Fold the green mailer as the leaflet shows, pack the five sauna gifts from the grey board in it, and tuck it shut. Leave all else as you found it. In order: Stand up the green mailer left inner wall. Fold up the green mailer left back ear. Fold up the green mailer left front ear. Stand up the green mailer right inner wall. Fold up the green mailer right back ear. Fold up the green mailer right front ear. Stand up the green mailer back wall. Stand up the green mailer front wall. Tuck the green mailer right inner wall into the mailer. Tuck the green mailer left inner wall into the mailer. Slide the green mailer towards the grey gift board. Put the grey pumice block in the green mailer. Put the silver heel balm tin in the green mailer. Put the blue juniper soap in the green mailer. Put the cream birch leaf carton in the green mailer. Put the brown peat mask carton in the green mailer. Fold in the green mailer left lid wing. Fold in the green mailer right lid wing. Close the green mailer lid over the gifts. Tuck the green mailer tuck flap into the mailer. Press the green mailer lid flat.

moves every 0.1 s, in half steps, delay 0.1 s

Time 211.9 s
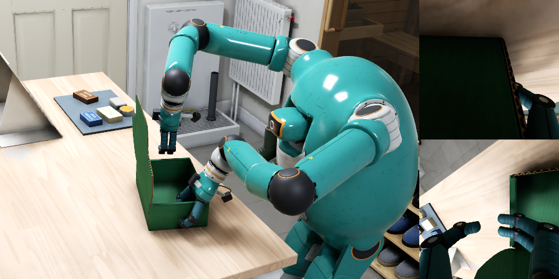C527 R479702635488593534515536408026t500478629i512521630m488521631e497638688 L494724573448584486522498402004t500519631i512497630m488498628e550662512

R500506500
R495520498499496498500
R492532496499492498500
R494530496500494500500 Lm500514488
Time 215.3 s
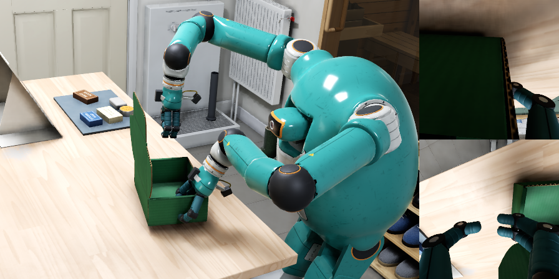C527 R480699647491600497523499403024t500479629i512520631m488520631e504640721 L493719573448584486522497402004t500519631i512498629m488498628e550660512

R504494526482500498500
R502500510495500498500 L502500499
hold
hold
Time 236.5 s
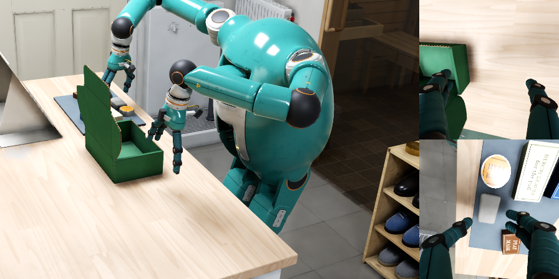C527 R431712751492599507431500428058t500462646i512537646m488537646e461639815 L482694610483598510546517413126t500575645i512426647m488426646e561644579

R502498499500462500500
R502498499500464500500
R500498500500464500500
R500498500500464500500
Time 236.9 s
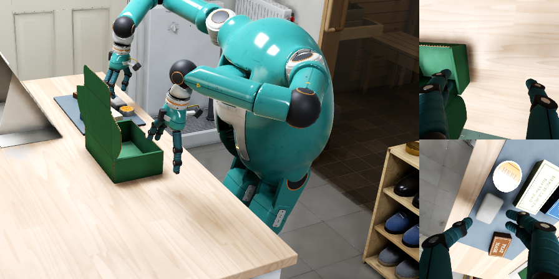C527 R432712750491599505451500413058t500462646i512537646m488537646e462638816 L482694610483598510546517413126t500575645i512426647m488426646e561644579

R502498499500464500500
R502498499500464500500
R500498500500464500500
R501498502500464500500
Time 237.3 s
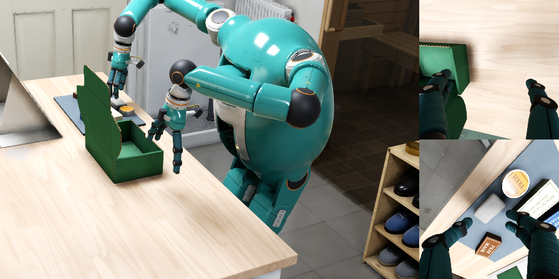C527 R432711750489599502480500402058t500462646i512537646m488537646e463637817 L482694610483598510546517413126t500575645i512426647m488426646e561644579

R502496499500462500500
R502496499500462500500
R500498500499464498500
R500498500499464498500
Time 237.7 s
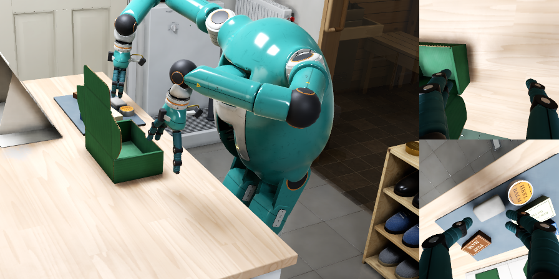C527 R432710750489599499509500400058t500462646i512537646m488537646e465636818 L482694610483598510546517413126t500575645i512426647m488426646e561644579

R500498500500464500500
R502498499500464500500
R502498499500464500500
R500498500500464500500
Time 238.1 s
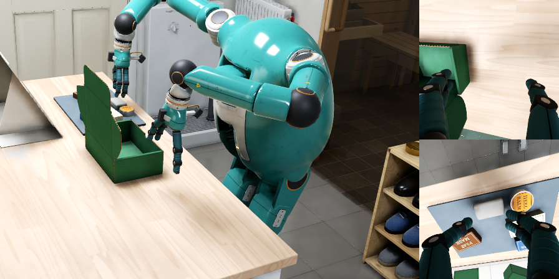C527 R432710750491599496536500407058t500462646i512537646m488537646e466636819 L482694610483598510546517413126t500575645i512426647m488426646e561644579

R500498500500462500500
R500498500498462501500
R500498500498464501500
R500498500500464500500
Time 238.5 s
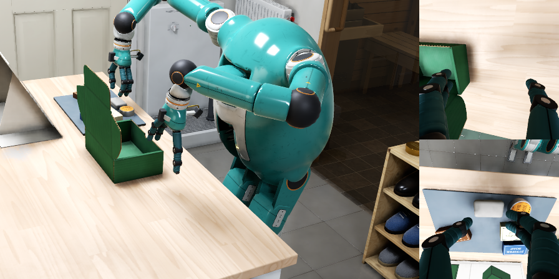C527 R432709750492599493561500421058t500462646i512537646m488537646e467635820 L482694610483598510546517413126t500575645i512426647m488426646e561644579

R502498499500464500500
R502498499500464500500
R500498500500464500500
R500498500500464500500
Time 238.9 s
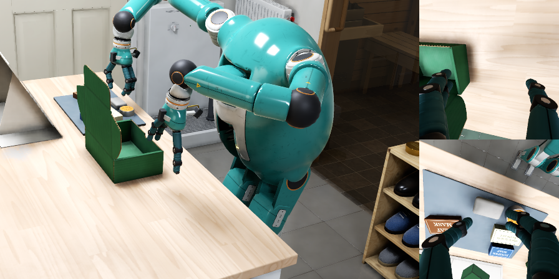C527 R433709750494599491581500441058t500462646i512537646m488537646e467635821 L482694610483598510546517413126t500575645i512426647m488426646e561644579

R500498500500462500500
R500498500500462500500e497492499
R500498500500464500500
R500496500500464500500
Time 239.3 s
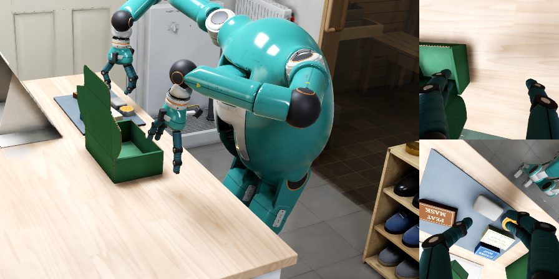C527 R433709750497599490593500463058t500462646i512537646m488537646e467634820 L482694610483598510546517413126t500575645i512426647m488426646e561644579

R502498499500464500500
R499498498500464500500
R500498500500462500500
R502498499500462500500
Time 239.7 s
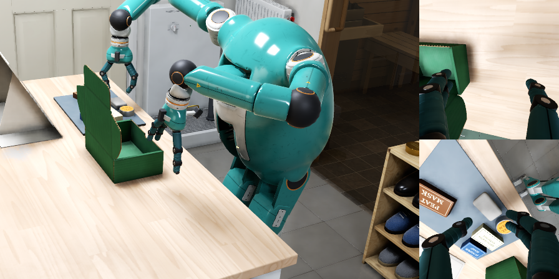C527 R433708750500599490600500493058t500462646i512537646m488537646e467634820 L482694610483598510546517413126t500575645i512426647m488426646e561644579

R502498499500464500500
R500498500500464500500
R500498500500464500500
R500498500500464500500
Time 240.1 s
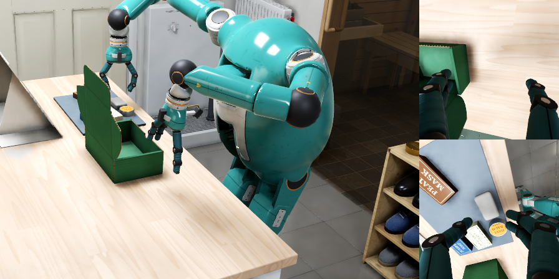C527 R433708750502599490598500518058t500462646i512537646m488537646e466635820 L482694610483598510546517413126t500575645i512426647m488426646e561644579

R499498498500466500500
R499498498500478500500
hold
hold
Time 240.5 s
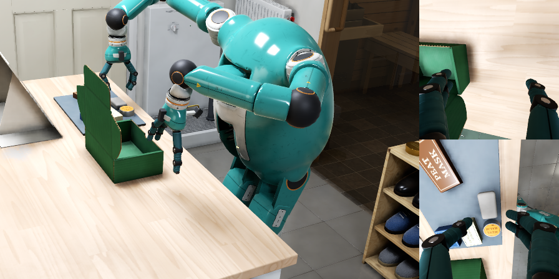C527 R433707749505599491590499544058t500462646i512537646m488537646e465636819 L482694610483598510546517413126t500575645i512426647m488426646e561644579

hold
hold
R503500501
hold
hold
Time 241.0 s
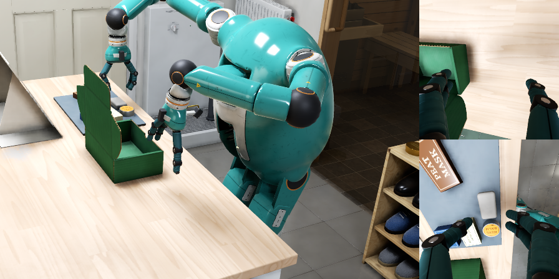C527 R433707750505599491590499544058t500462646i512537646m488537646e466635819 L482694610483598510546517413126t500575645i512426647m488426646e561644579

R500502500
hold
hold
R500500500500516500500
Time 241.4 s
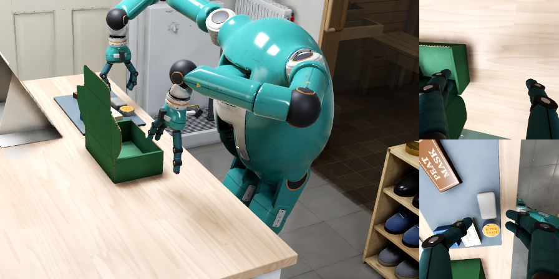C527 R433707750505599491590499544058t500462646i512537646m488537646e466635819 L482694610483598510546517413126t500575645i512426647m488426646e561644579

R500502500500532500500
R500502500500538500500
R500502500500538500500
R499502503500536500500
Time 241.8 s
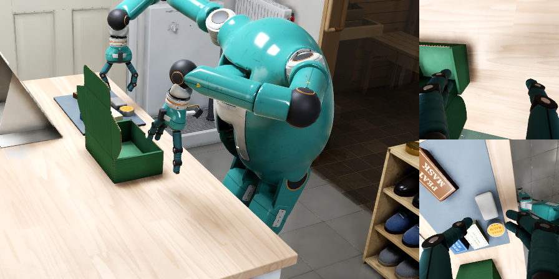C527 R433708750503599490597500522058t500462646i512537646m488537646e466635820 L482694610483598510546517413126t500575645i512426647m488426646e561644579

R499502503500536500500
R500502500500536500500
R500502500500536500500
R500502500500538500500
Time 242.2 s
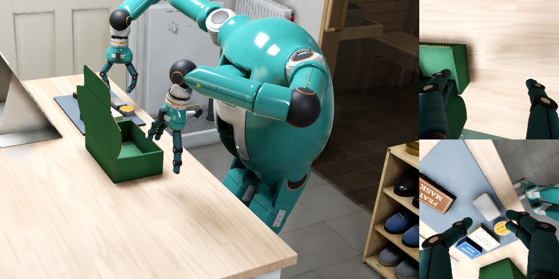C527 R433708750500599490600500498058t500462646i512537646m488537646e467635820 L482694610483598510546517413126t500575645i512426647m488426646e561644579

R500504500500538500500
R500504500500536500500
R498502501500536500500
R498502501500536500500
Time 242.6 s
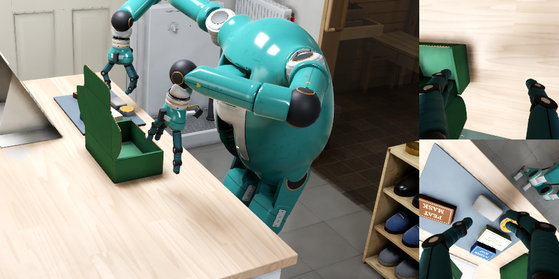C527 R433709750497599490594500467058t500462646i512537646m488537646e467635821 L482694610483598510546517413126t500575645i512426647m488426646e561644579

R500502500500536500500
R500502500500536500500
R500504500500536500500
R500504500500536500500
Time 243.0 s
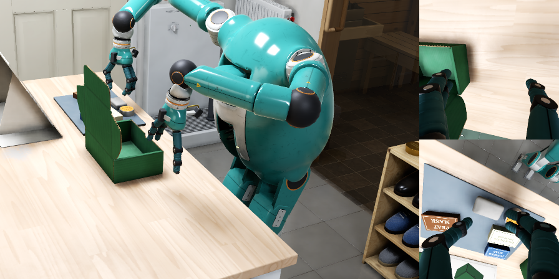C527 R433709750494599491581500442058t500462646i512537646m488537646e468635821 L482694610483598510546517413126t500575645i512426647m488426646e561644579

R500502500500538500500
R500502500500538500500
R500502500500536500500
R500502500500536500500e494498496
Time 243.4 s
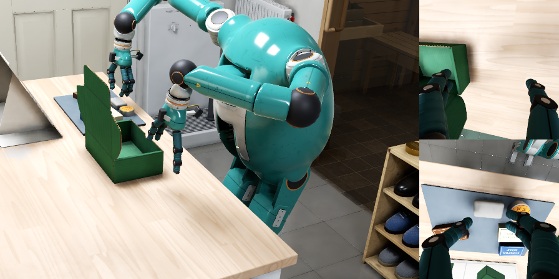C527 R433710750492599493564500423058t500462646i512537646m488537646e467635820 L482694610483598510546517413126t500575645i512426647m488426646e561644579

R498502501502536499500
R498502501500536500500
R498500501500536500500
R501504502500538500500
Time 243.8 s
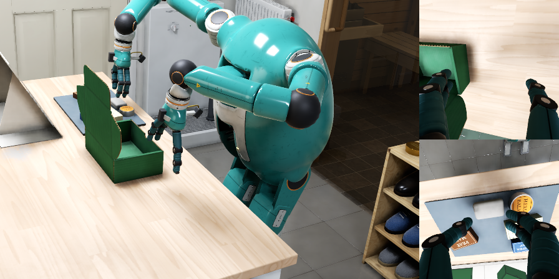C527 R432710750490599496538500407058t500462646i512537646m488537646e466635820 L482694610483598510546517413126t500575645i512426647m488426646e561645579

R500504500500538500500
R498502501500536500500
R498502501500536500500
R500502500500536500500
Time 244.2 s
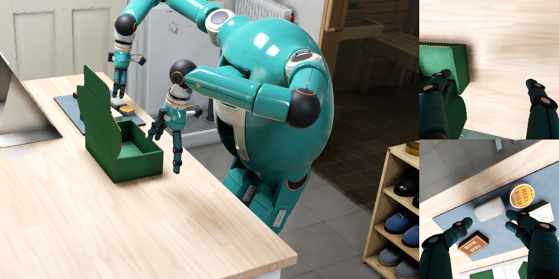C527 R432711750490599498513500401058t500462646i512537646m488537646e465636819 L482694610483598510546517413126t500575645i512426647m488426646e561645579

R500502500500536500500
R498502501500536500500
R498504501500536500500
R499504498500538500500
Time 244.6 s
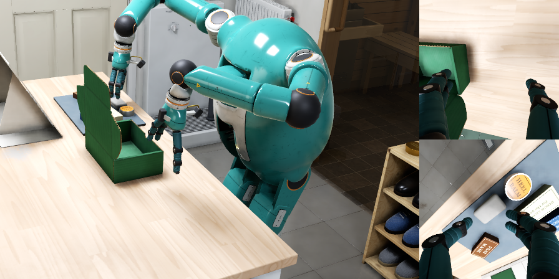C527 R432711751490599502482500402058t500462646i512537646m488537646e464637818 L482694610483598510546517413126t500575645i512426647m488426646e561645579

R499502498500538500500e493496494
R498502501500536500500
R498502501500536500500
R500502500502536499500
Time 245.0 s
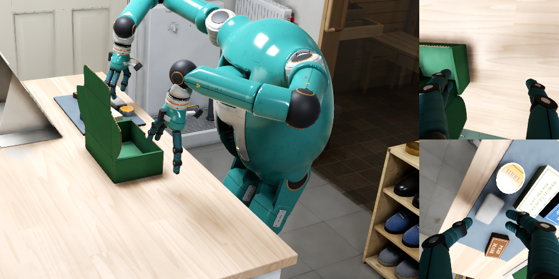C527 R432712751490599504455500411058t500462646i512537646m488537646e462637816 L482694610483598510546517413126t500575645i512426647m488426646e561645579

R500502500500536500500
R498502501500536500500
R498504501500536500500
R500504500500536500500
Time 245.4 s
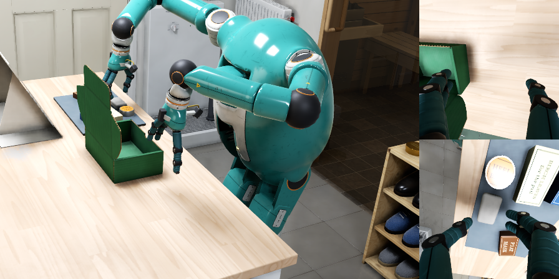C527 R432712751492599507434500425058t500462646i512537646m488537646e461638815 L482694610483598510546517413126t500575645i512426647m488426646e561645579

R500504500500536500500
R498510501500534500500
R498520501500528500500
R500534500500516500500
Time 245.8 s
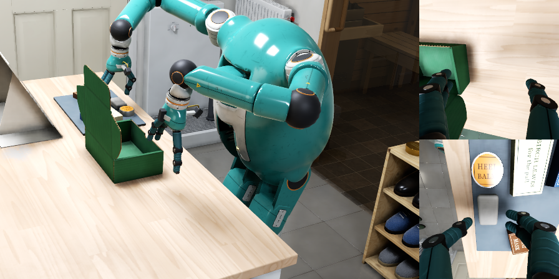C527 R431714751494599509415500447058t500462646i512537646m488537646e460640814 L482694610483598510546517413126t500575645i512426647m488426646e561645579

R500542500500506500500
R502530499
hold
R500500500
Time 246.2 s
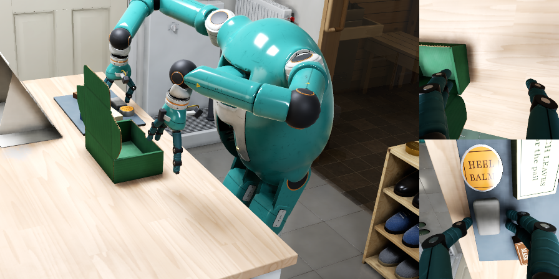C527 R431721751495599509412500452058t500462646i512537646m488537646e458643813 L482694610483598510546517413126t500575645i512426647m488426646e561645579

hold
R500496500
R500472500
R500446500
R506436493500494500500
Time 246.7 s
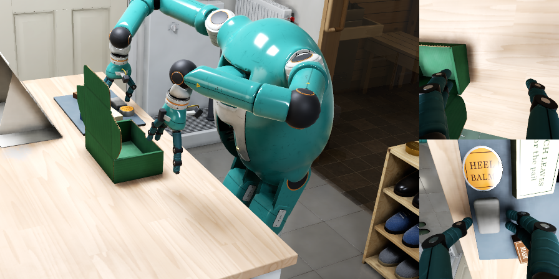C527 R431719751495599509413500452058t500462646i512537646m488537646e459642813 L482694610483598510546517413126t500575645i512426647m488426646e561645579

R509442490500490500500
R508464493500492500500
hold
hold
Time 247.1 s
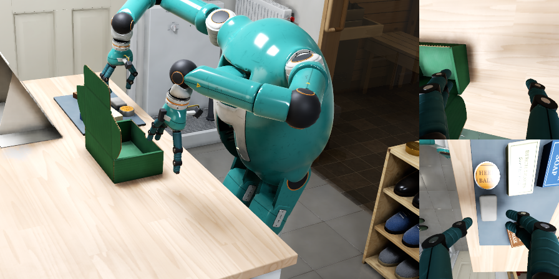C527 R433707749494599509415499447058t500462646i512537646m488537646e460638814 L482694610483598510546517413126t500575645i512426647m488426646e561645579

hold
R500528500
R502558499
R502566499
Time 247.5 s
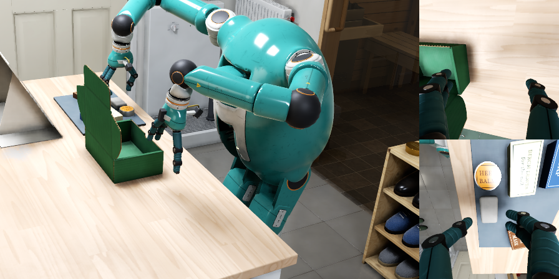C527 R433711749494599509415500447058t500462646i512537646m488537646e460639814 L482694610483598510546517413126t500575645i512426647m488426646e561645579

R500558500
R500536500
hold
R500500500500500500500
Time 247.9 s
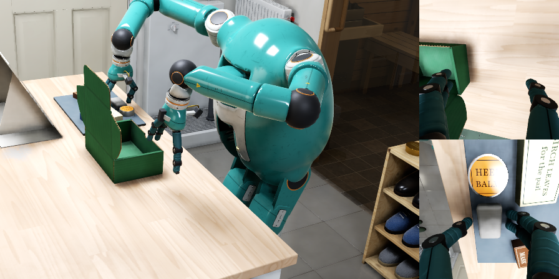C527 R433721749494599509415500447058t500462646i512537646m488537646e458644813 L482694610483598510546517413126t500575645i512426647m488426646e561645579

hold
Rt500504500i500496500m500496500
Rt500505500i500495500m500495500
Rt500505500
Rt500505500i500495500m500495500
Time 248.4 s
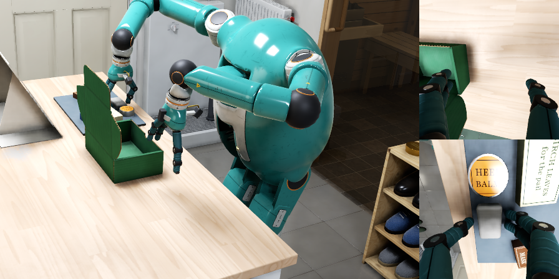C527 R433721749494599509415500447054t500464646i512535646m488535646e458644813 L482694610483598510546517413126t500575645i512426647m488426646e561645579

Rt500505500i500495500m500495500
Rt500505500i500495500m500495500
Rt500505500i500495500m500495500
Rt500505500i500495500m500495500
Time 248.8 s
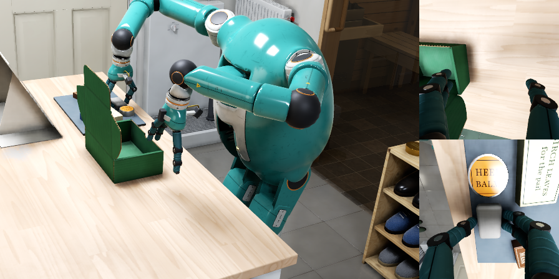C527 R433721749494599509415500447043t500470646i512530646m488529646e458644813 L482694610483598510546517413126t500575645i512426647m488426646e561645579

Rt500501500i500499500m500499500
Rt500505498i500497499m500497499
Rt500510497i500493498m500493498
Rt500514495i500490497m500490497
hold
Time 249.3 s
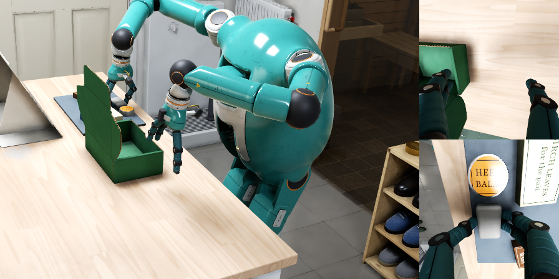C527 R433721749494599509415500447038t500472645i512528646m488527646e458644813 L482694610483598510546517413126t500575645i512426647m488426646e561645579

Ri500490498m500490498
Rt500513497
hold
R500494500
R499462498e505476502
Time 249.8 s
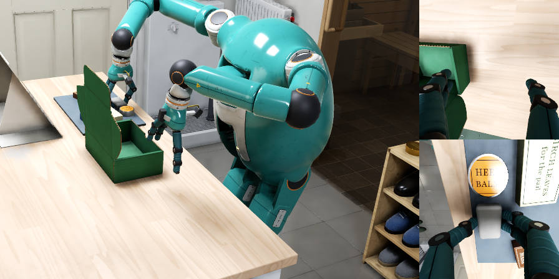C527 R433721749494599509415500447037t500473645i512527646m488527646e458644813 L482694610483598510546517413126t500575645i512426647m488426646e561645579

R500430494500496500500
R501428474500486500500
R500444453500476500500
R497464435500470500500
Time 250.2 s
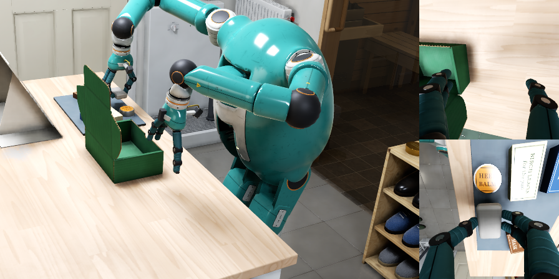C527 R433710747494599508418499443037t500473645i512528646m488527646e458639812 L482694610483598510546517413126t500575645i512426647m488426646e561645579

R497482429502466499500
R498490426500462500500
R497492424500462500500
R498492426500464500500
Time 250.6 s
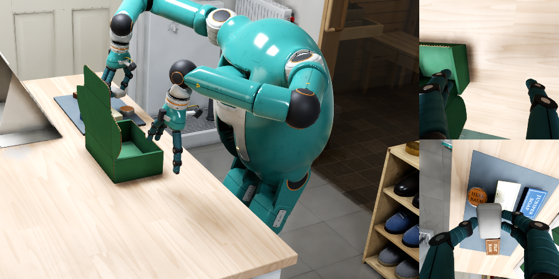C527 R433704732492599507435500424037t500473645i512528646m488527646e450642801 L482695610483598510546516413126t500575645i512426647m488426646e561645579

R498492426500464500500
R498490426498462501500
R497492424498462501500
R497492424500464500500
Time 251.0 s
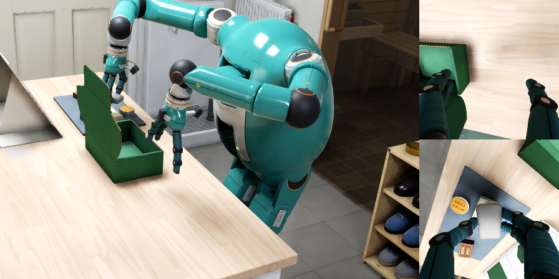C527 R432702715491599504459500409037t500473645i512528646m488527646e443645787 L482694610483598510546516413126t500575645i512426647m488426646e561645579

R498492426500464500500e484498434
R500492425498462501500
R502492426498462501500
R510494430501464502500
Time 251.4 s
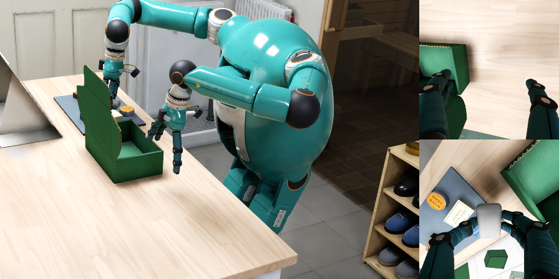C527 R432700698490599501487500401037t500473645i512528646m488527646e440646772 L482695610483598510546516413126t500575645i512426647m488426646e561645579

R518496434501464502500
R529500436498462501500
R539502438498462501500
R542504441500464500500
